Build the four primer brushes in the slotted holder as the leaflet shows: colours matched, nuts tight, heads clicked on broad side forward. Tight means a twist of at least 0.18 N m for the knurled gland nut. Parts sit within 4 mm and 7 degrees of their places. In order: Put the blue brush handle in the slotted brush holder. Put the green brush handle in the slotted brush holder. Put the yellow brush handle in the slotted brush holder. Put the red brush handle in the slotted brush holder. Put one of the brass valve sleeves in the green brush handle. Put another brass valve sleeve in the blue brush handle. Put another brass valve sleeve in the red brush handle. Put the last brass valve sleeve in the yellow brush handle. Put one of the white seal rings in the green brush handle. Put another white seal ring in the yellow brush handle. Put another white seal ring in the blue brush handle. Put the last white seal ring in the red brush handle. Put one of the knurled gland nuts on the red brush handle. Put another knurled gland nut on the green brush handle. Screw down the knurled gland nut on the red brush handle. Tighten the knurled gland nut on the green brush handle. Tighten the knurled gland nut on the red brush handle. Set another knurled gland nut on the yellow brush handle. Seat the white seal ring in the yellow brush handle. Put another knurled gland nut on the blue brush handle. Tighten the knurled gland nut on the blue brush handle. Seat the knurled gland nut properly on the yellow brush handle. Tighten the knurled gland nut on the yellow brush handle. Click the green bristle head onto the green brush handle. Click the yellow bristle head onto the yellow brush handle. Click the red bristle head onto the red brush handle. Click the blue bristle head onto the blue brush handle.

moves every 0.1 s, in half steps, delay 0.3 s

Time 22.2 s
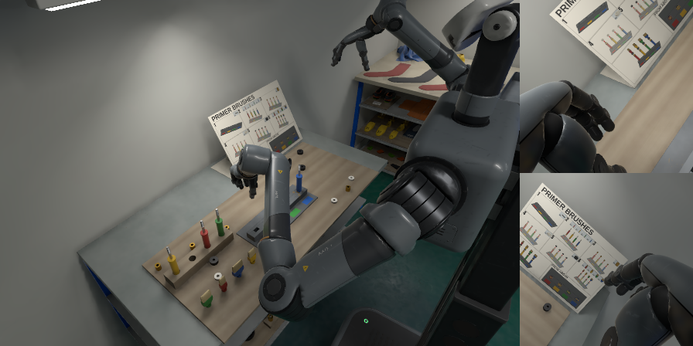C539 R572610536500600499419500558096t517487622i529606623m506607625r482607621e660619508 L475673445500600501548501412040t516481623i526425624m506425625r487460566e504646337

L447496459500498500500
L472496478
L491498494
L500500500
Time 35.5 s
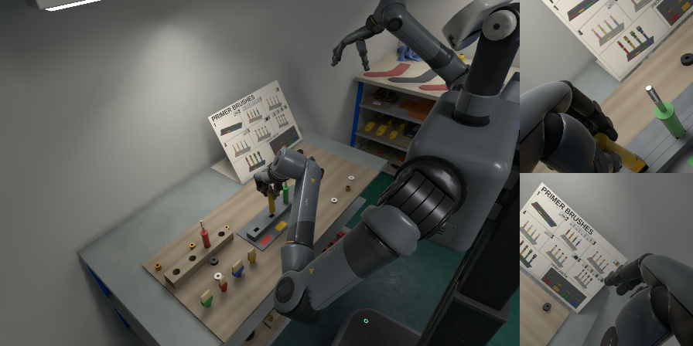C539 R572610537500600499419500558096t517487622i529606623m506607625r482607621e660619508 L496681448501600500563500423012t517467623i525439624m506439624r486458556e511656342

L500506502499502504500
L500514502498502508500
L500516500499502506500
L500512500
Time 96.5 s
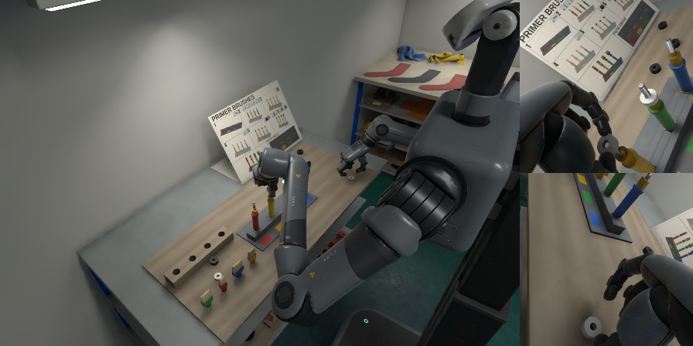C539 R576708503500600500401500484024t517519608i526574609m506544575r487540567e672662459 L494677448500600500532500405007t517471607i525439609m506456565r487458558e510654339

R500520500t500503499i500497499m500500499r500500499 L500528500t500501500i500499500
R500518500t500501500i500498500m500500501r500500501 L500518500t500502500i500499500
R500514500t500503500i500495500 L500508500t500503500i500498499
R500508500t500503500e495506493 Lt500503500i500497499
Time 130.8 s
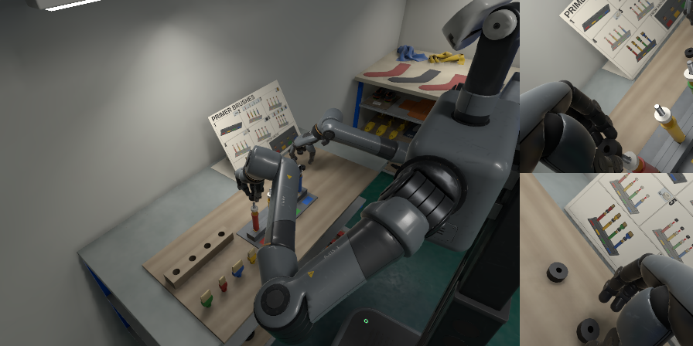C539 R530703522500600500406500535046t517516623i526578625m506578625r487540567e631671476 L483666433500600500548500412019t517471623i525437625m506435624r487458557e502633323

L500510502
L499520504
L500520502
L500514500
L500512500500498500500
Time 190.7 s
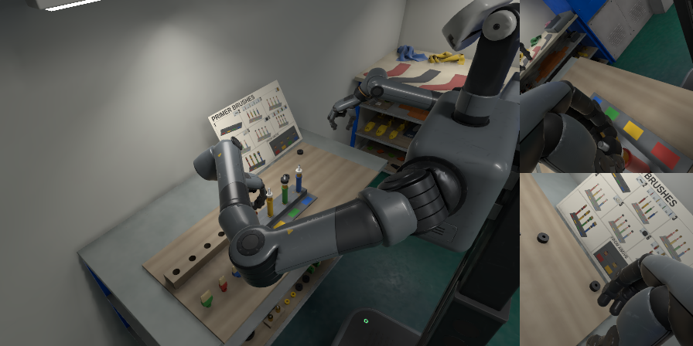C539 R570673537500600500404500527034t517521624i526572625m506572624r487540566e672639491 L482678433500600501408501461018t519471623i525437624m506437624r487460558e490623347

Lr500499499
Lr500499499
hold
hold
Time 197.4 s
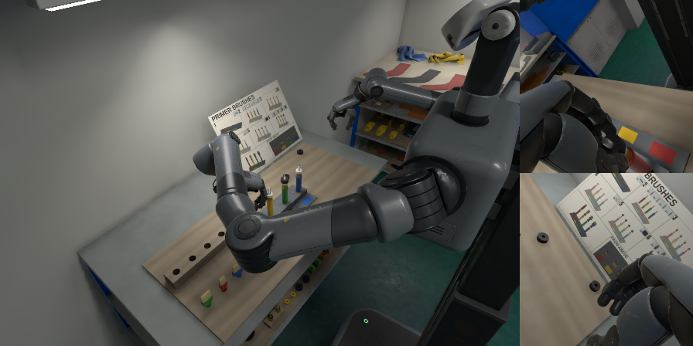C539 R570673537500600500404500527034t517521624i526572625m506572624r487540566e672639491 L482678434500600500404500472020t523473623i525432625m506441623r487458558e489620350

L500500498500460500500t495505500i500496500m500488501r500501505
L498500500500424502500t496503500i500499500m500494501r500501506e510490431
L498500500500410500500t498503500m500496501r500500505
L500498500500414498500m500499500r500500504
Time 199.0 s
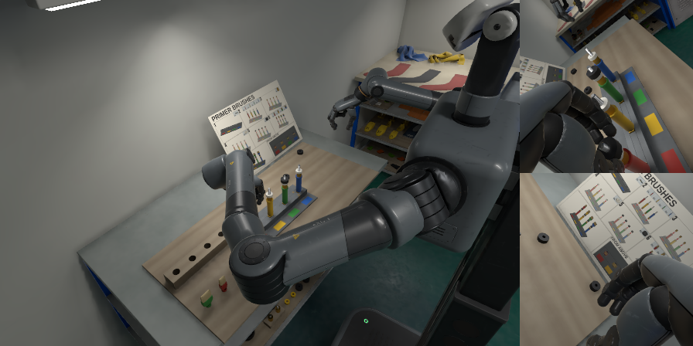C539 R570673537500600500404500527034t517521624i526572625m506572624r487540566e672639491 L481677434500600500445500417024t517474624i525434625m506432624r487460566e492616332

Lm500505500
Lm500502500
L500500500500502500500t501485496i499508498m500504498r500500499
L500500500500510500500t503471491i499515496m500510495r500500497
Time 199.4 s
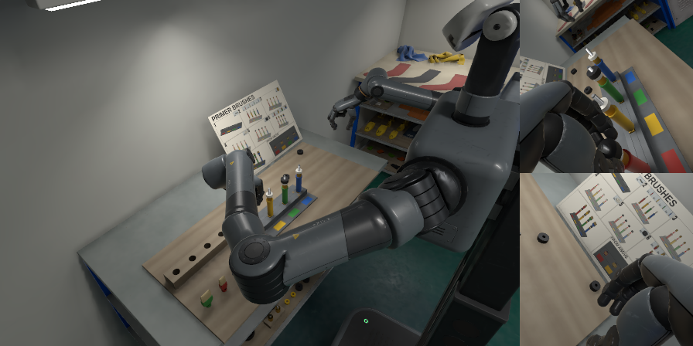C539 R571673537500600500404500527034t517521624i526572625m506572624r487540566e672639491 L481677434500600500445500417022t516475624i525437625m506436625r487460566e492616332

L500500500500520500500t504463485i498519493m500515492
L498500500500528500500t503471490i499515495m500513494r500500497
L498500500500536500500t503473490r500500497
L500498500500538500500t502470488i499517493m500514494
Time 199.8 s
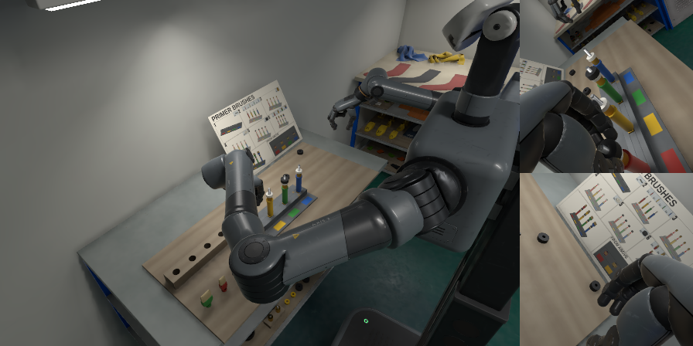C539 R571673537500600500404500527034t517521624i526572625m506572624r487540566e672639491 L482677434500600500441500420018t517472623i525439625m506437624r487460565e492617334

L500500502500540500500t501466486i498520492m500515493r500500497
L500500500500540500500m500514493r500500497
L500500498500540500500t497467486
L500500500500540502500r500499498
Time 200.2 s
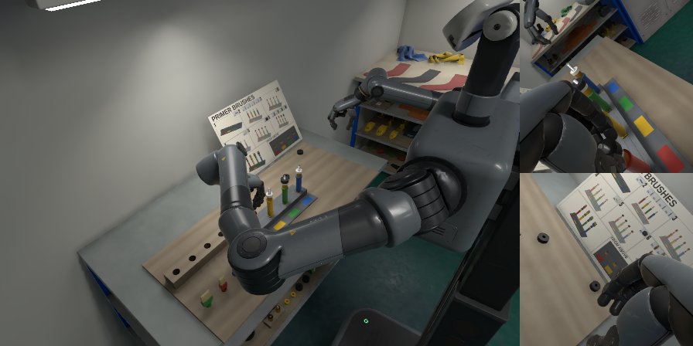C539 R570673537500600500404500527034t517521624i526572625m506572624r487540566e672639491 L481677434500600500422500437017t521472623i525438625m506438624r487460561e491619340

L500500500500536502500e493494535
L500500500498524500500
Lt494467486r500499498
hold
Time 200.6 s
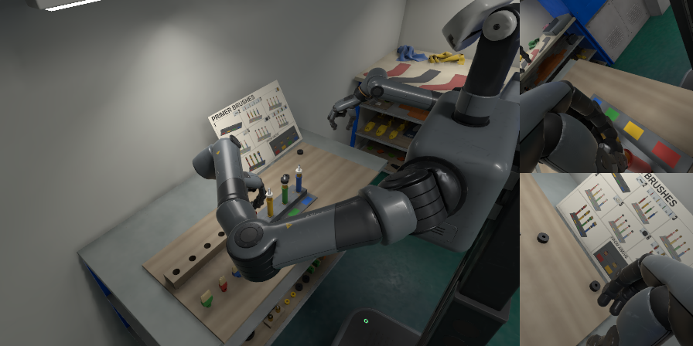C539 R570673537500600500404500527034t517521624i526572625m506572624r487540566e672639491 L481677434500600501409500459017t522471623i525438625m506438624r487460559e490620346

hold
L502500498
L502500498500506500500t493467486m500513494r500499500
L502500498500518500500
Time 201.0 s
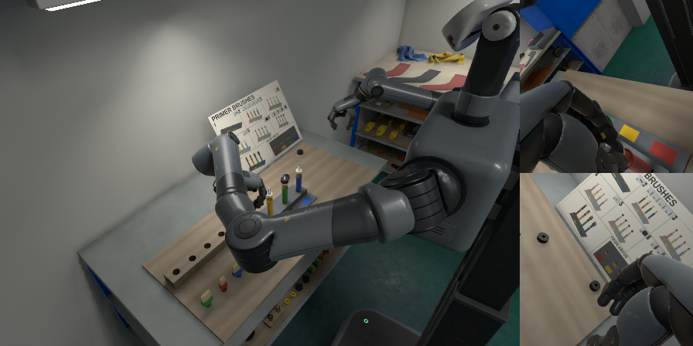C539 R570673537500600500404500527034t517521624i526572625m506572624r487540566e672639491 L481677434500600500405500467017t522471623i525437625m506438624r487458557e489619349

L502500498500530500500
L500500498500536502500
L502500498498536502500
L503498496498524500500
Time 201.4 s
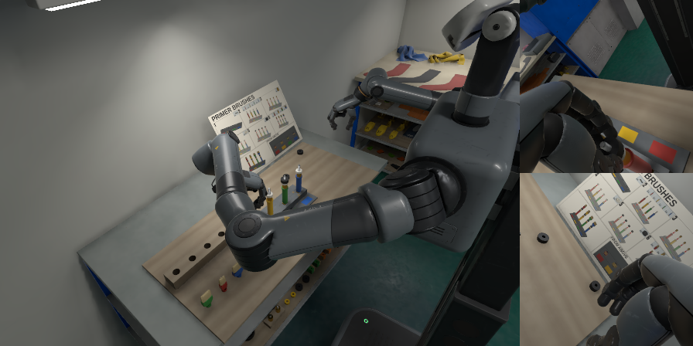C539 R570673537500600500404500527034t517521624i526572625m506572624r487540566e672639491 L481677434501600501402501478017t516471623i525436625m506438624r486457556e489619352

hold
Lt499468486i498523491
L503498496500504502500
hold
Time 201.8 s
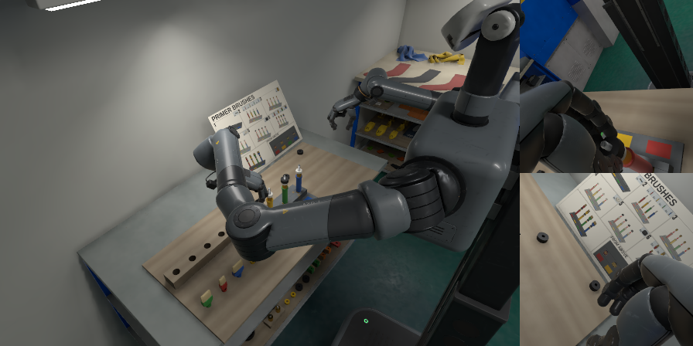C539 R570674537500600500404500527034t517521624i526572625m506572624r487540566e672639491 L481677434501600500400501493017t516471623i525436625m506439624r486457556e489620356

Lt499475491i499518494m500509496
Lt499491498i500506499m500503499
L501496494t500501500i500499500m500499500
L501496496i500499500m500498500
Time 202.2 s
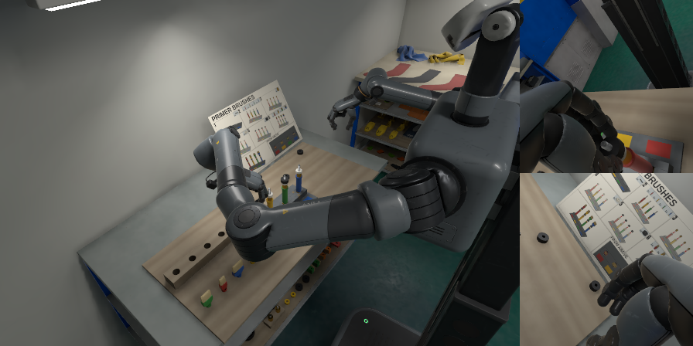C539 R570673537500600500404500527034t517521624i526572625m506572624r487540566e672639491 L481677434500600501400500494017t516472623i525436625m506439624r486457556e489620356

L500496498t499501500i500499500m500497500
Lt499501500i500499500m500497500
L500498500500494500500t500504499i501494499m500494500r500501502
L500500500500460500500t500507499i501492498m500490500r500501505
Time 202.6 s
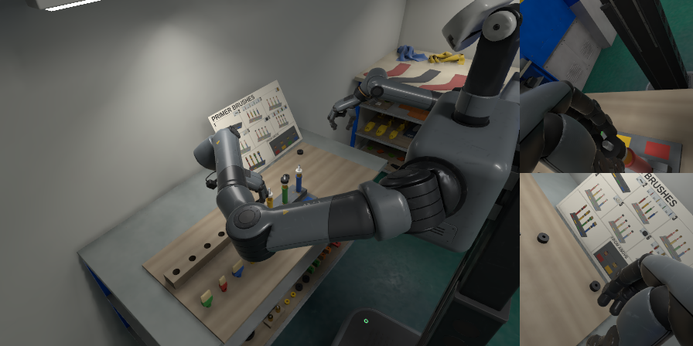C539 R570673537500600500404500527034t517521624i526572625m506572624r487540566e672639491 L481677433500600500400500495022t517474624i525433626m506437624r486457556e489620356

L500500500500422500500t500505500i501494499m500493500r500503507
L501500496500404500500t500502501i500498500r500502507e509488412
L501498496500400500500i500501500r500501505
L502500498500400498500t501498500r500500503
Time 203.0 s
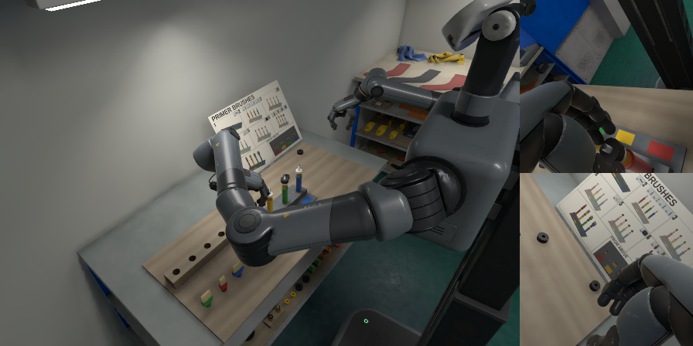C539 R570674537500600500404500527034t517521624i526572625m506572624r487540566e672639491 L481677434500600500406500466035t516480623i526427624m506428624r487459561e489620348

L502502500502402498500i500501500r500500502
L502502500502406500500
L502500500502412500500t500502500i500499500m500498500
L504482503502438498500t500506500i501494500m500494500
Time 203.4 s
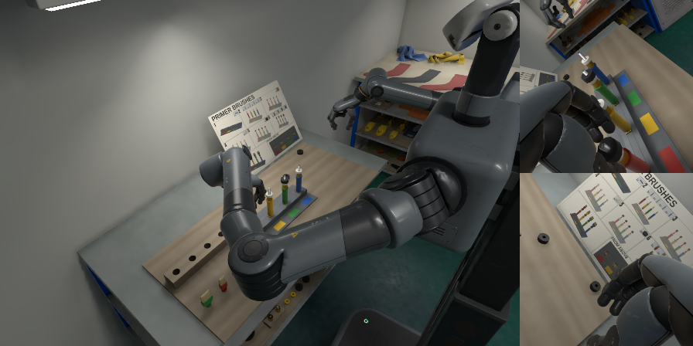C539 R570673537500600500404500527034t517521624i526572625m506572624r487540566e672639491 L481677433500600499446499416035t517479624i526428624m506428624r487460566e492616334

L503460505502470498500
L503454525502486500500
L504462552500484502500i500499500
L509480577500478502500
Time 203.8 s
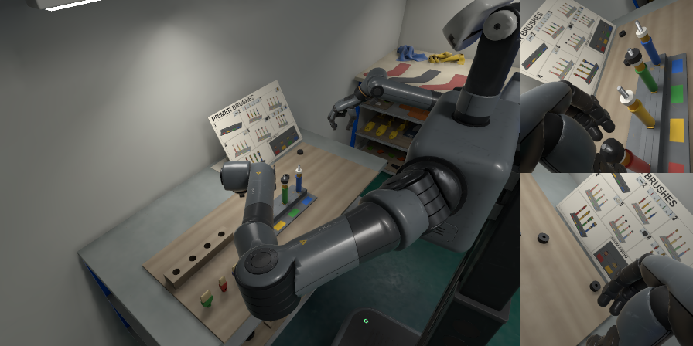C539 R571673537500600500404500527034t517521624i526572625m506572624r487540566e672639491 L482673434500600500498500400042t517482623i526423625m506423624r487460567e496611323

L512500594500472500500
L517516601500468500500
L519524602500466500500
L524528596502464502500
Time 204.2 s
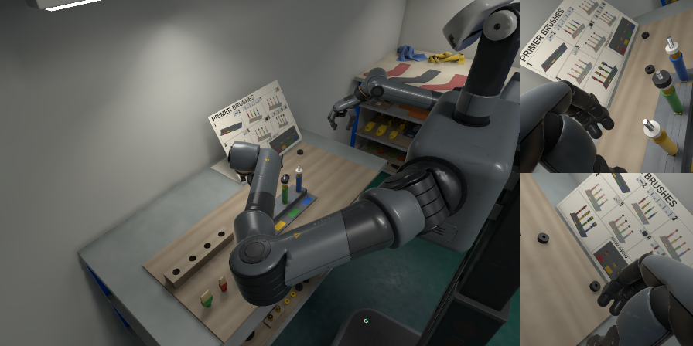C539 R571673537500600500404500527034t517521624i526572625m506572624r487540566e672639491 L483668446500600500511500401045t517484623i526422625m506422624r487460567e493614331

L527532591502464502500
L532536586500464502500
L535538582500464502500
L539542579502464502500
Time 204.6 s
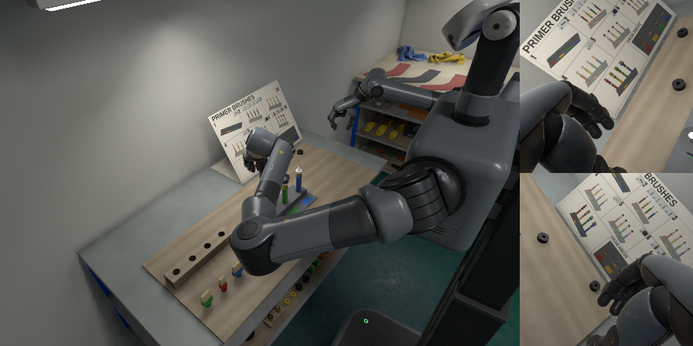C539 R570673537500600500404500527034t517521624i526572625m506572624r487540566e672639491 L488674470500600500539500408045t517484623i526422625m506422624r487460567e491628357

L544544578502464502500e541530594
L548546575502464500500e548524595
L553552574500464500500e561524596
L557558570500466502500e570522591
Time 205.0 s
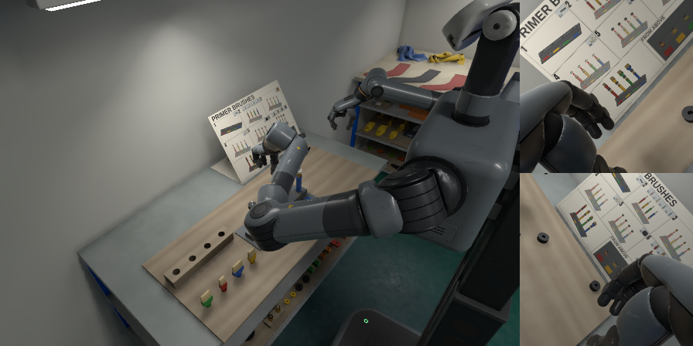C539 R570673537500600500404500527034t517521624i526572625m506572624r487540566e672639491 L494681486500600500560500420045t517484623i526422625m506422624r487460567e496634373

L559560565502470502500
L550558549502476502500
L535552531500484502500
L517534516500490500500
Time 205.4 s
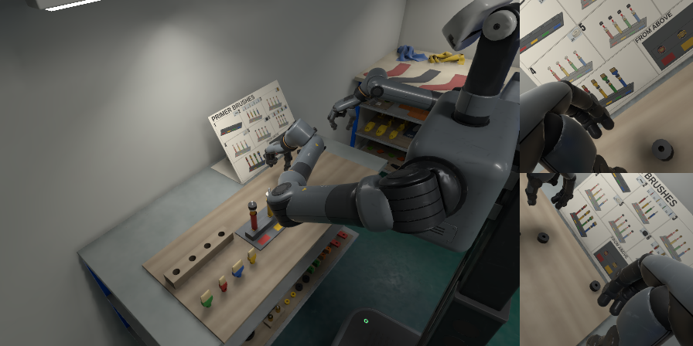C539 R571673537500600500404500527034t517521624i526572625m506572624r487540566e672639491 L507694503500600500580500440045t517484623i526422625m506422624r487460567e513640398

L505514503
L500504498502500500500
hold
Lt500499500i500501500
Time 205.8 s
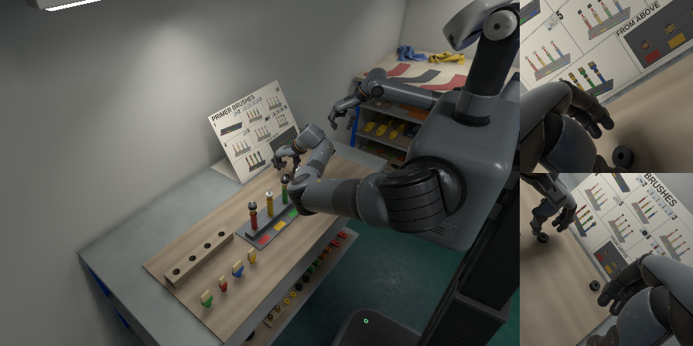C539 R571673537500600500404500527034t517521624i526572625m506572624r487540566e672639491 L512702508500600500585500447045t517484623i526422625m506422624r487460567e521642405

L498510500
L496526499t500494500i500502500m500502500r500500499
L496530499t500497500i500503500m500503500r500500501
L498526500t500497500i500502500m500501500r500499500
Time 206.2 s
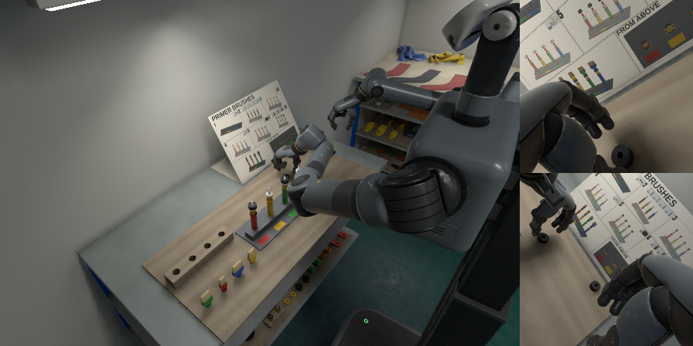C539 R571673537500600500404500527034t517521624i526572625m506572624r487540566e672639491 L512703508500600500585500447045t517484623i526423625m506422624r487460567e521642404

L500520500t500501500r500500501
L500518500t500496500i500505500m500504500
L500512500
Li500505500
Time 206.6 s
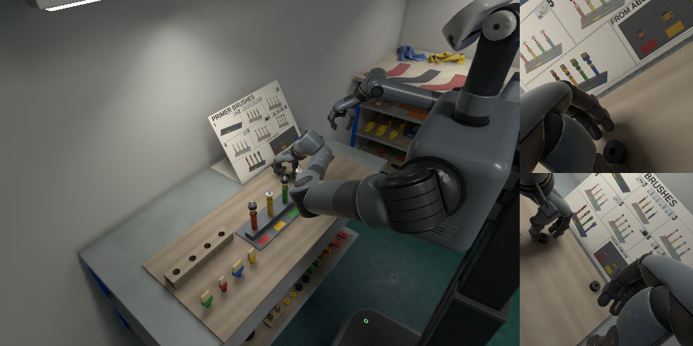C539 R570673537500600500404500527034t517521624i526572625m506572624r487540566e672639491 L512708507500600500585500447039t517480623i526425625m506424624r487460567e523644405

Lt500496500i500505500m500504500
Lt500496500i500505500m500504500
Li500505500m500504500
Lt500496500i500505500m500504500
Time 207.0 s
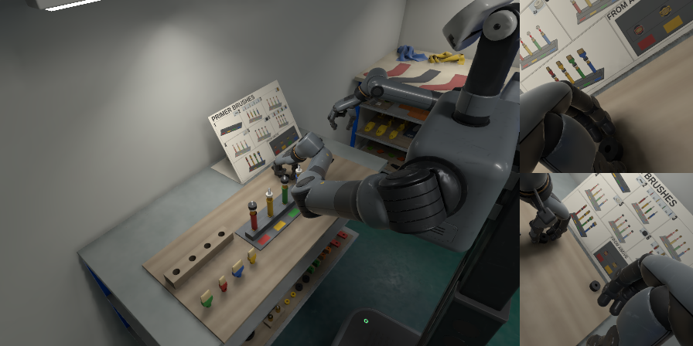C539 R571673537500600500404500527034t517521624i526572625m506572624r487540566e672639491 L512710507500600500585500447032t517477623i526430625m506428624r487460567e524644405

L500492500t500496500i500505500m500504500
L500478500t500500499i500501500m500504501
L497456493500504500500t500501500m500504501e472486488
L495434483500506500500m500505500e456482477
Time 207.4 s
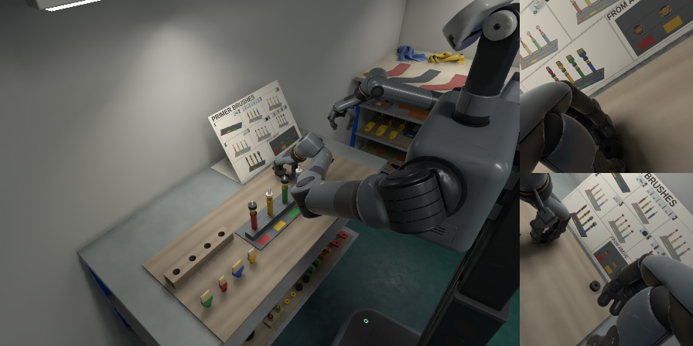C539 R571673537500600500404500527034t517521624i526572625m506572624r487540566e672639491 L512710507500600500585500447023t517474624i525435625m506433624r487460567e524644405

L490420469500508500500m500506499e446484465
L486416456500512500500t500495499i500503499m500502499r500500499e444486454
L484418448498512500500t501489498i500505499m500502499r500500497e445486446
L481422439498514500500t501484496i499507498m500504498e447484441
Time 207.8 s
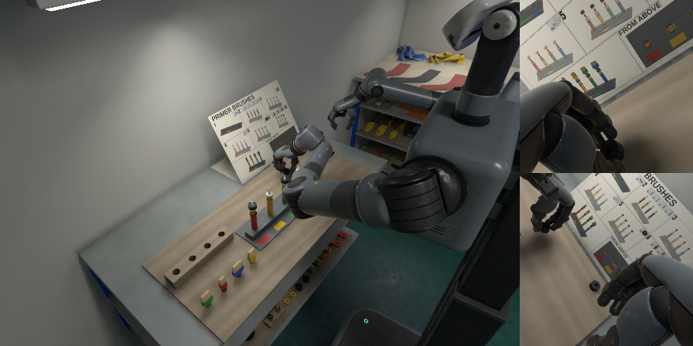C539 R571673537500600500404500527034t517521624i526572625m506572624r487540566e672639491 L511697504500600501583501444023t517476624i525436625m506438625r487460567e515641400

L479430433498514500500r500500497e448486433
L478436426498514498500i499508498m500507497r500500497e451486427
L475444420498514498500r500500497e457486420
L474452413498516500500r500500497
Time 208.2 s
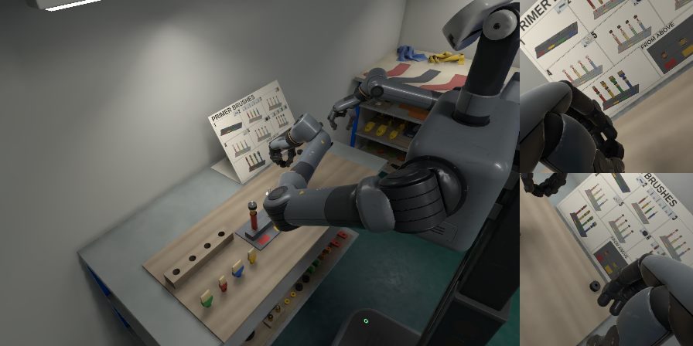C539 R570673537500600500404500527034t517521624i526572625m506572624r487540566e672639491 L507681493499600501577501436020t517473623i525437625m506437625r487460565e506639391

L475462409498514500500r500500497
L473472407498514500500
L472482405498512500500r500499497
L474490405498512498500e491480392
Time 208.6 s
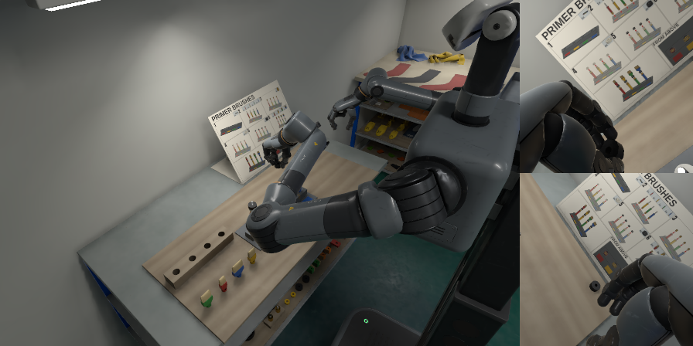C539 R570673537500600500404500527034t517521624i526572625m506572624r487540566e672639491 L502670476500600501570501428019t517473623i525437625m506438625r487460561e497636373

L477496418498510498500e497476404
L482502435500506500500r500499499
L489502461m500506498r500499499
Lt501491498i500505498m500504498
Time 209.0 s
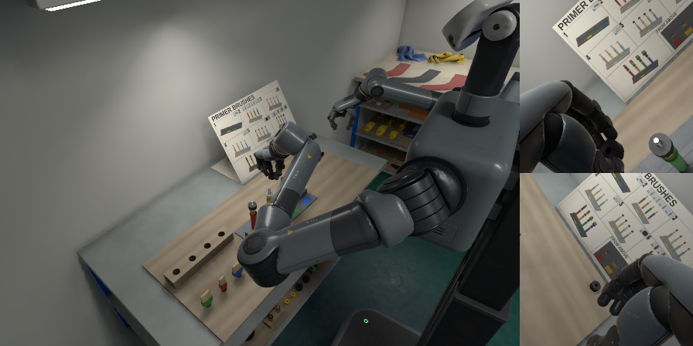C539 R570673537500600500404500527034t517521624i526572625m506572624r487540566e672639491 L496666454500600501562500422019t517473623i525437625m506438625r487459558e494632346

L498500500498500500500r500499499
hold
Lm500504499
L500500498
